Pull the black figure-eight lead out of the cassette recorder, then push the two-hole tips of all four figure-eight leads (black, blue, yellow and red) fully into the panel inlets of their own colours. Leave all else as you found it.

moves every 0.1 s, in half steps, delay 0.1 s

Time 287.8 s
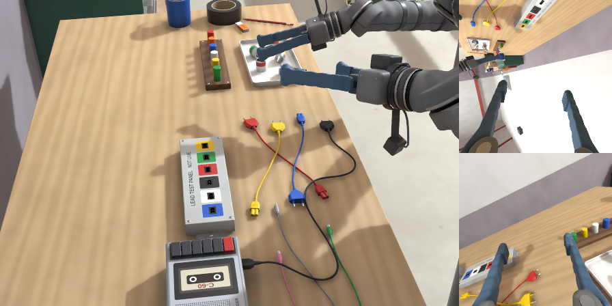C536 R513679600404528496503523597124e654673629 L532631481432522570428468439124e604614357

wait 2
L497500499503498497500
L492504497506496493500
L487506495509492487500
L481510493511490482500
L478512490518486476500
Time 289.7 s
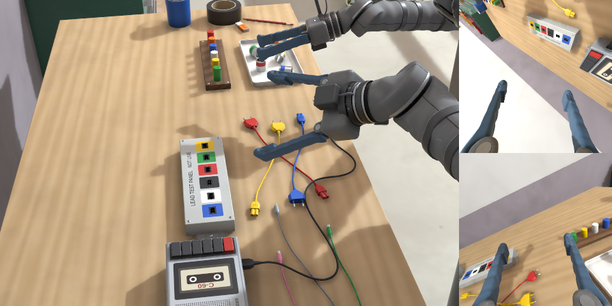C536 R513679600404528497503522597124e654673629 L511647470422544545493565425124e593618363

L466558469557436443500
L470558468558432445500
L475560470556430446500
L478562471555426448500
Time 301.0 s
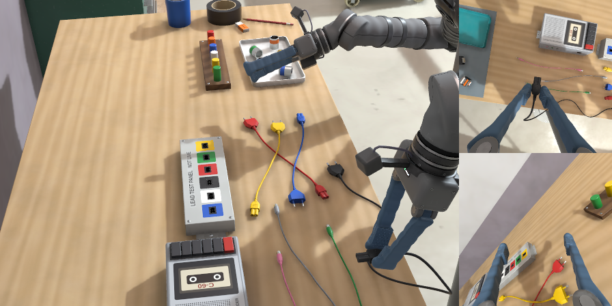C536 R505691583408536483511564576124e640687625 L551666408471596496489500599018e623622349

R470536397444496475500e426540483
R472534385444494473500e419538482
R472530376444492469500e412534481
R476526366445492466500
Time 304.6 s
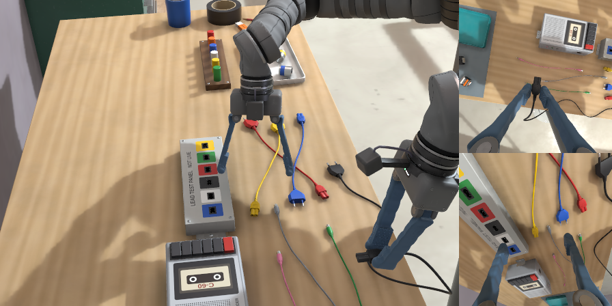C536 R509702504497596473600500490124e541647600 L551666408471596497489500599018e623622349

R500506500500500500460
R500516500500500500460
R500534500500500500460
R500546500
R500548500500500500460
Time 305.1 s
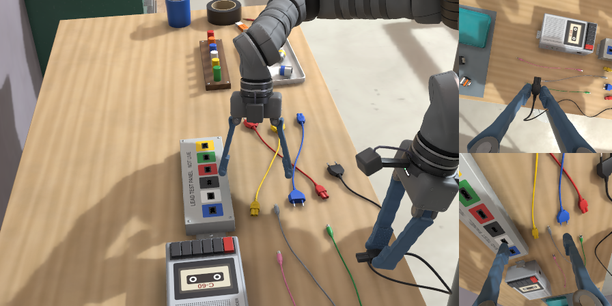C536 R509705504497596473600500490098e541649600 L551666408471596497489500599018e623622349

R500538500500500500460
R500524500500500500460
R500512500500500500460
R500504500498500501460
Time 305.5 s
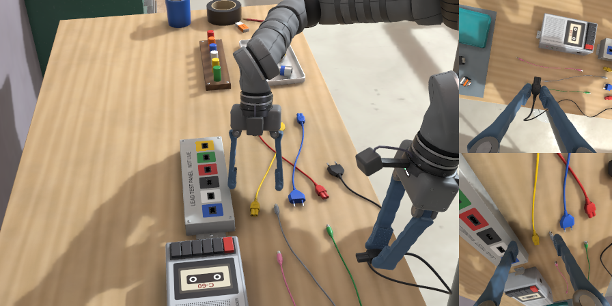C536 R509711504498596473600500490060e542652599 L551666408471596497489500599018e623622349

R500502500500500500485
R500500500
hold
hold
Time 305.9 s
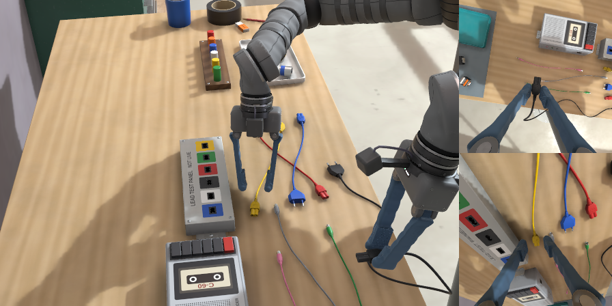C536 R509712504498596473600500490032e542652599 L551666408471596497489500599018e623622349

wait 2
R501506497
R499514494
R499530489
R498540486
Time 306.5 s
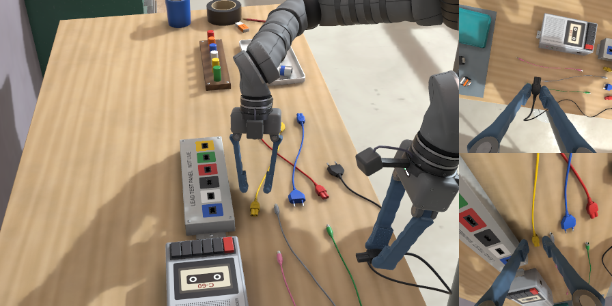C536 R509713503498596473600500491032e542653598 L551666408471596497489500599018e623622349

R498544490
R497538495498502501500
R499530498
R500518500
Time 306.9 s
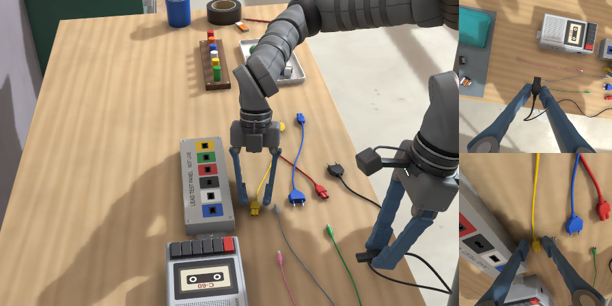C536 R509720502498596472599500490032e542657597 L551666408471596497489500599018e623622349

R500510500
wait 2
R500504500500500500490
R500504500500500500490
R500504500500500500490
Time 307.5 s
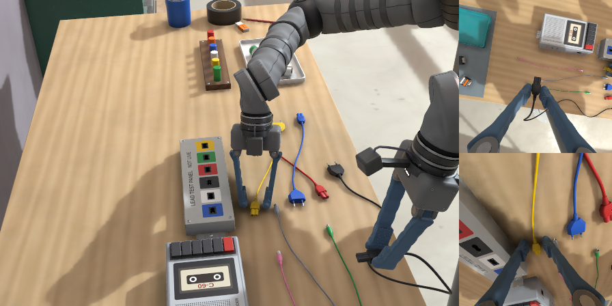C536 R509721502497596472599500490031e542658597 L551666408471596497489500599018e623622349

hold
R500502500500500500473
hold
hold
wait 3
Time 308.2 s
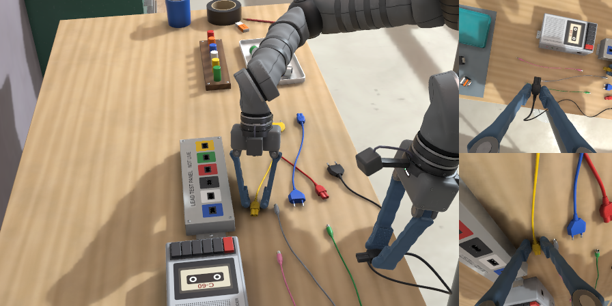C536 R509721502497596472599500490022e543658597 L551666408471596497489500599018e623622349

hold
hold
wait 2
R500494500502498499500
R501482502506494499500
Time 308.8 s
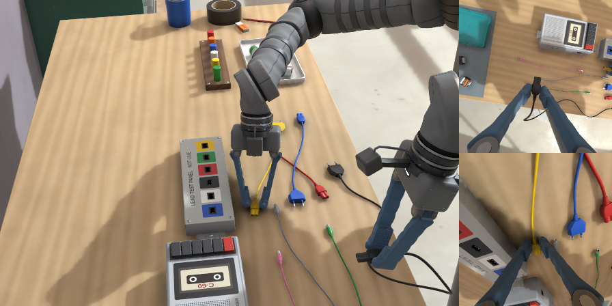C536 R509721502497596472599500490018e542658597 L551666408471596497489500599018e623622349

R500462509515484500500
R499446516527472501500
R494440529538458502500
R490442540546448505500
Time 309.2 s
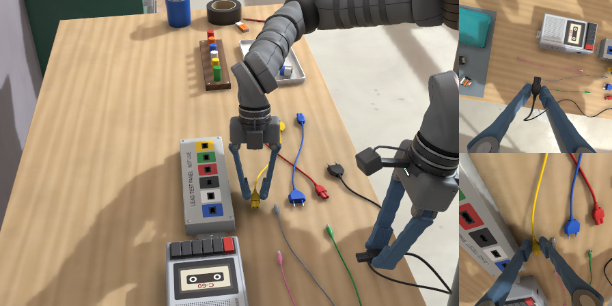C536 R508714504499599484600501504018e538651593 L551666408471596496489500599018e623622349

R487450554552442507500
R484458562554440513500
R483464569554440517500
R482470570552440522500
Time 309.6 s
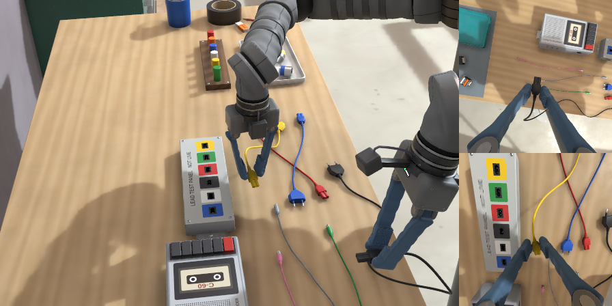C536 R506706514493599513592501538018e534640586 L551666408471596496489500599018e623622349

R478472572550440528500
R477474570547440531500
R477474570543440535500
R477476570539440537500
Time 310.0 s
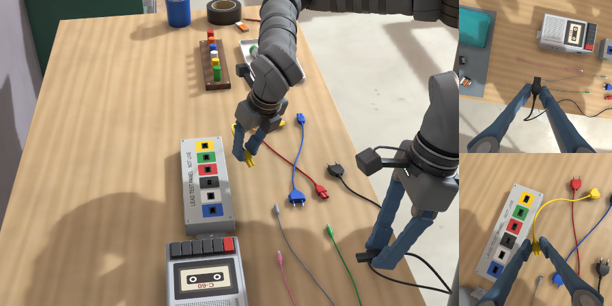C536 R502701526468589533573501569018e534636587 L551666408471596497489500599018e623622349

R474478569534440541500e531530567
R473478565532440545500
R472478563526440547500
R469476563521442550500
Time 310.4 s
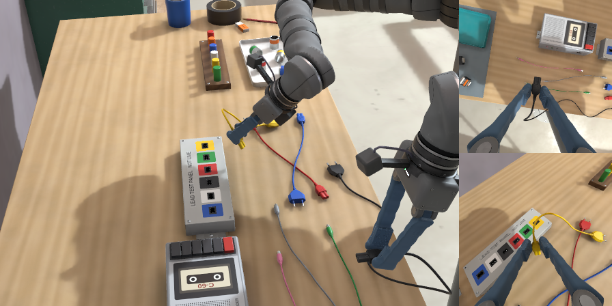C536 R498698538436570530543501590018e541642601 L551666408471596497489500599018e623622349

R467478557517444552500
R461478549513444551500
R450482536508444551500
R440486523505446548500
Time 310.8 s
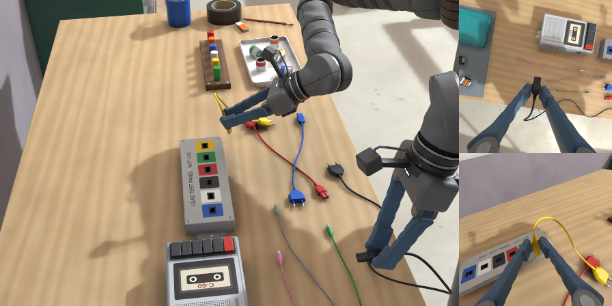C536 R491694547412546511513501599018e556645620 L551666408471596497489500599018e623622349

R439496510502454539500
R444506502501466526500
R460512499500480515500e514492511
R475514498499490507500
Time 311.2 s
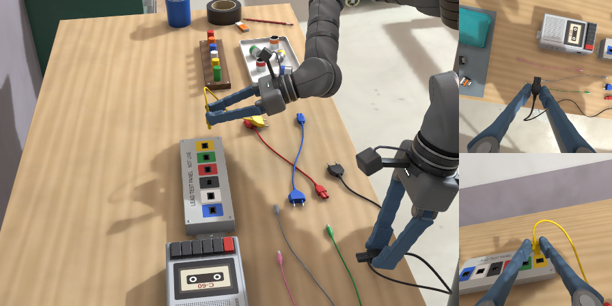C536 R482694548405529491491499600018e565644628 L551666408471596497489500599018e623622349

R488510499
R496508500
hold
hold
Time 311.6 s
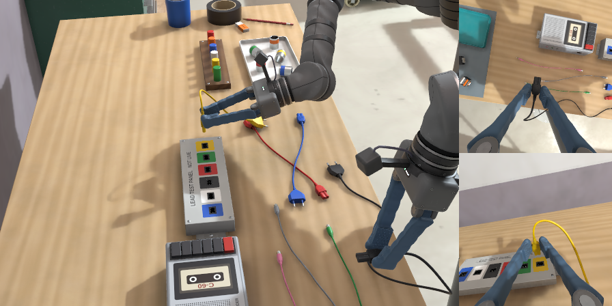C536 R480696548404527490489500599018e565644628 L551666408471596497489500599018e623622349

hold
R500506500
R500514500
R500530500
R500544500501500502500
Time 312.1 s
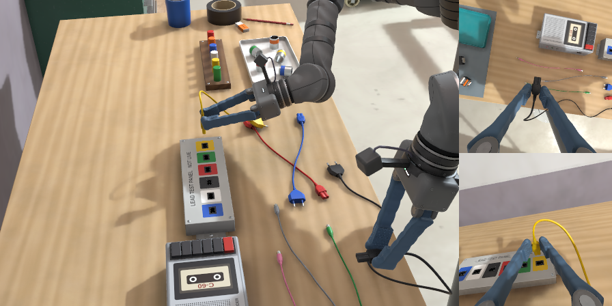C536 R480698548404528490489500599018e564645627 L551666408471596497489500599018e623622349

R500546500
R501542502499500503500
R500532500
R500526500
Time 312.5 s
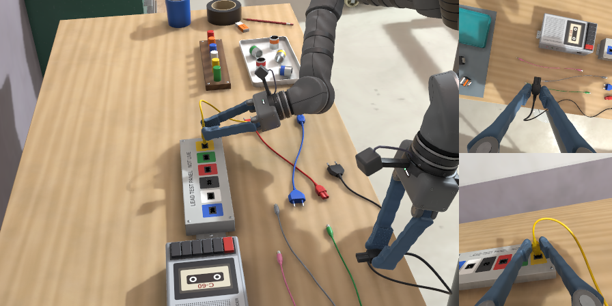C536 R480705548404526490489500599018e563648625 L551666408471596497489500599018e623622349

R500518500
R500512500
R500508500
hold
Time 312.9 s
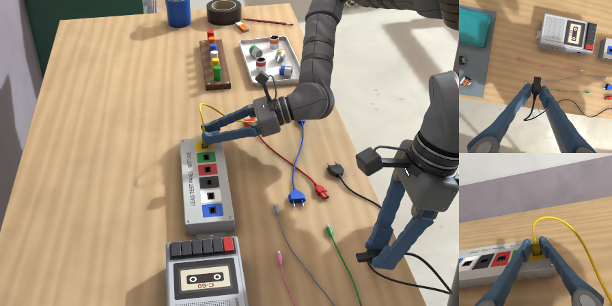C536 R480707548404526490489500599018e563650625 L551666408471596497489500599018e623622349

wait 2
R500506500
R500510500
R500516500
R500524500
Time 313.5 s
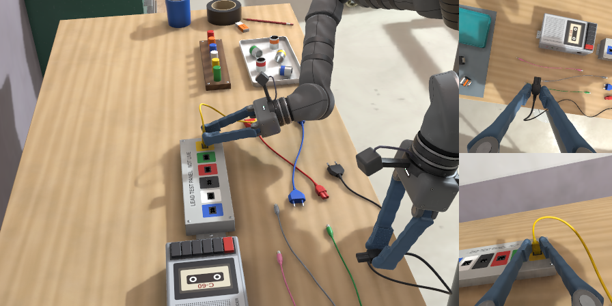C536 R480708548404525490489500599018e562650625 L551666408471596497489500599018e623622349

R500528500
R500530500501500497500
R498532501
R498530501
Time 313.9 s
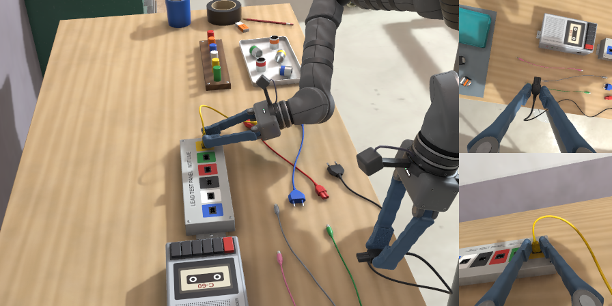C536 R480710548404524490489500599018e562651624 L551666408471596497489500599018e623622349

R499524503
hold
R501518502
R500512500
R500506500
R500500500
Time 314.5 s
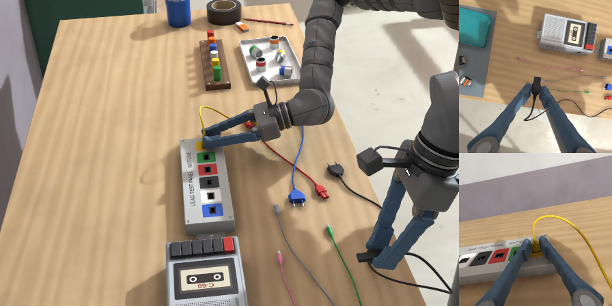C536 R480710548404525490489500599018e562651624 L551666408471596497489500599018e623622349

hold
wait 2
R500500500500500500510
Re495494498
hold
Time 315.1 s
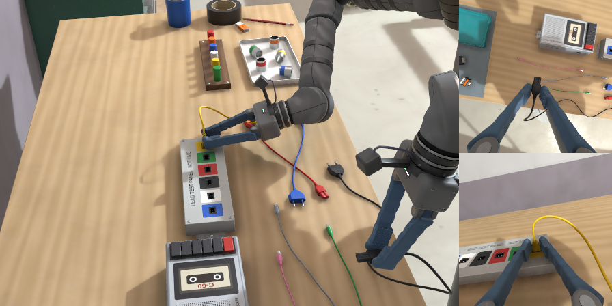C536 R480710548404526490489500599018e562651624 L551666408471596497489500599018e623622349

hold
hold
hold
hold
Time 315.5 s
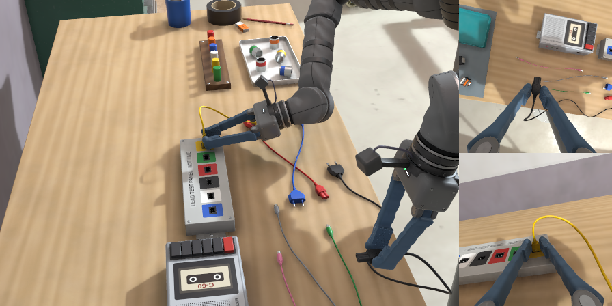C536 R480710548404526490489500599020e562650624 L551666408471596497489500599018e623622349

hold
R500498500
R505496502
R512494503499498498504
R528488503502494495500
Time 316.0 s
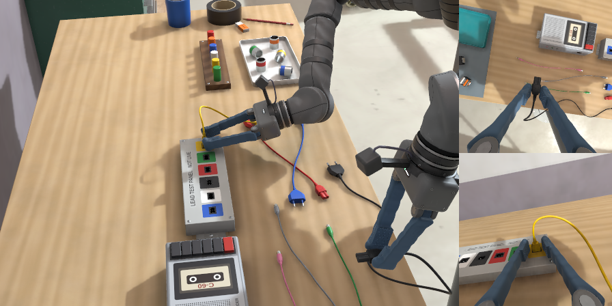C536 R481710548404526490489500599031e562650625 L551666408471596497489500599018e623622349

R543480502503488488500
R555474505507474472500
R562470507510464460500
R564472510512456455500
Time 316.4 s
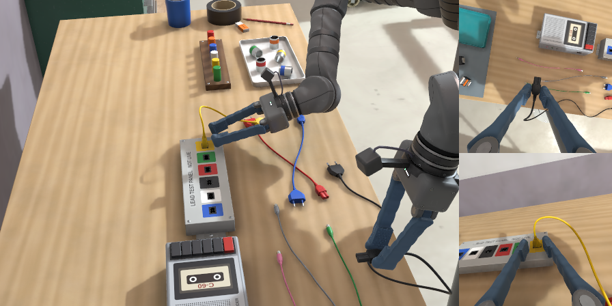C536 R488707549408536482480499598032e571642633 L551666408471596497489500599018e623622349

R563474508515454456500
R560480512516454458500
R557482514517456461500
R554486517518458463500
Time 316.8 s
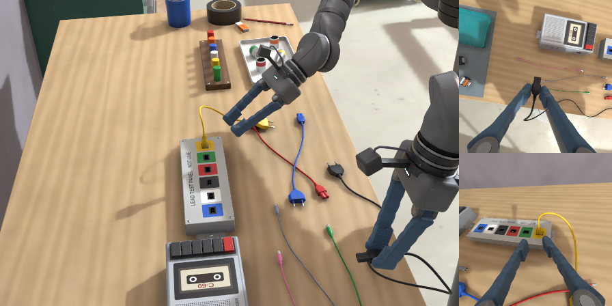C536 R498703551428560466456498590032e587634641 L551666408471596497489500599018e623622349

R555492523523458463500
R559496528528454461500
R563498533532450459500
R570500538538446458500
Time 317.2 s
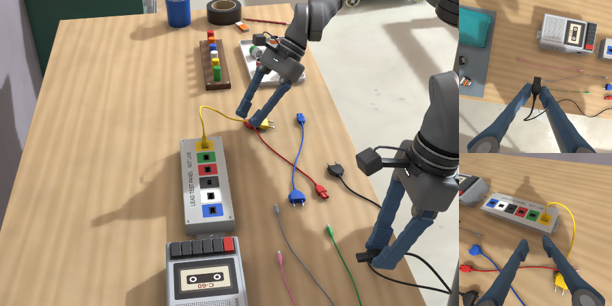C536 R508702556452579461435498576032e593633643 L551666408471596497489500599018e623622349

R575502543543442460500
R574504547549440462500
R572506551553442467500
R570506552557442471500
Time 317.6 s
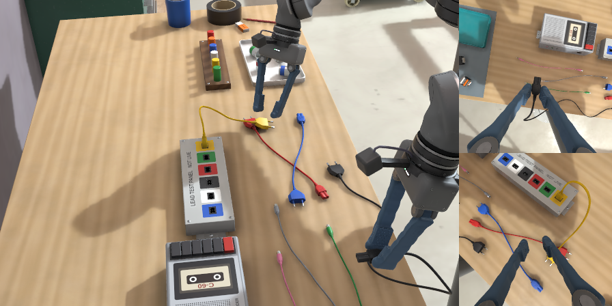C536 R520702563482594472413498550032e588631641 L551666408471596497489500599018e623622349

R568510552560442477500e442476474
R566516553562442481500
R562522553560446486500
R556532549555452490500
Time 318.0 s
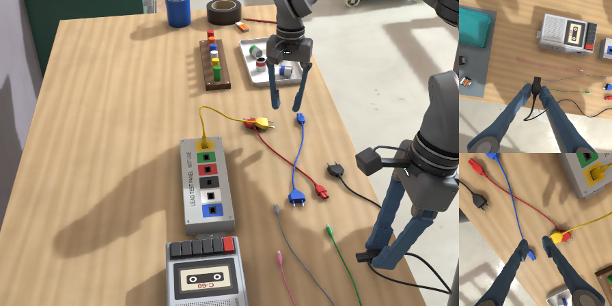C536 R532704572499600502402498518032e579628638 L551666408471596496489500599018e623622349

R545538541544462495500
R533538529530474497500
R519530518517486499500
R510520508
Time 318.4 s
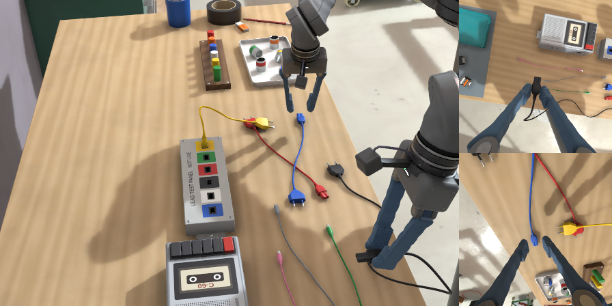C536 R539710578498597526400499496032e574628635 L551666408471596497489500599018e623622349

R503512503502498499500
hold
R500502500
hold
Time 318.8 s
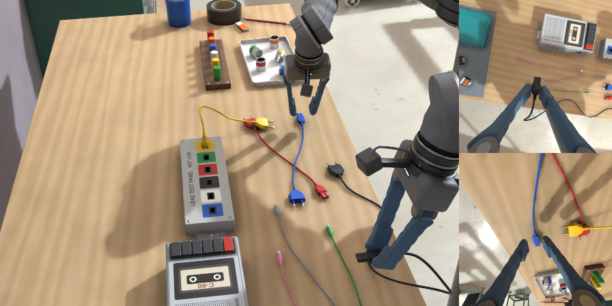C536 R540712579498596527400500494032e574629635 L551666408471596497489500599018e623622349

hold
R499506503
R499514507
R499528512
R499538516
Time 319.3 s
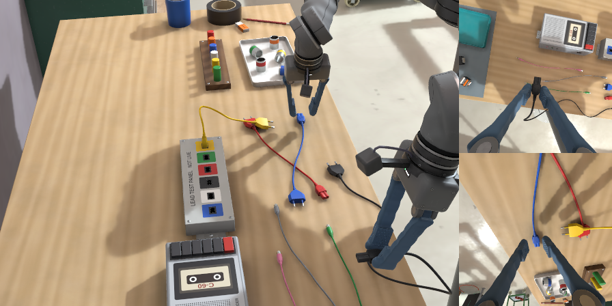C536 R540713579498596527400500495032e574629635 L551666408471596497489500599018e623622349

R499542512
R499540507
R501530502
R500518500
